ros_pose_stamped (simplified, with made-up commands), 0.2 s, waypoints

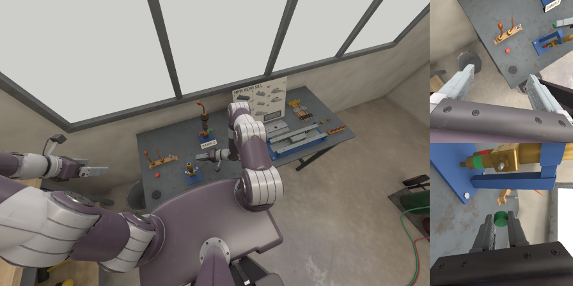R 392 -69 891, 39 82 -42, 7 43 90, 25. L 369 343 1180, 25 -31 -92, -65 -75 7, 94. Base. Camera 5 -23 1726, 47 -18 -86, -36 -93 0
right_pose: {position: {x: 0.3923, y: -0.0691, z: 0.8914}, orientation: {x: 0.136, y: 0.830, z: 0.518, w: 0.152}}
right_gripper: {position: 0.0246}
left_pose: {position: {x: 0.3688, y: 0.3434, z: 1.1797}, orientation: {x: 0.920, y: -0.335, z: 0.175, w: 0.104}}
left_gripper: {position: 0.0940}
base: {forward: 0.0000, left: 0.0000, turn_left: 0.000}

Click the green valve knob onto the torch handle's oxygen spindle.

right_pose: {position: {x: 0.3470, y: -0.0834, z: 0.8945}, orientation: {x: 0.201, y: 0.760, z: 0.616, w: 0.059}}
right_gripper: {position: 0.0006}
left_pose: {position: {x: 0.3686, y: 0.3427, z: 1.1799}, orientation: {x: 0.920, y: -0.335, z: 0.175, w: 0.103}}
base: {forward: -0.0002, left: 0.0000, turn_left: 0.000}
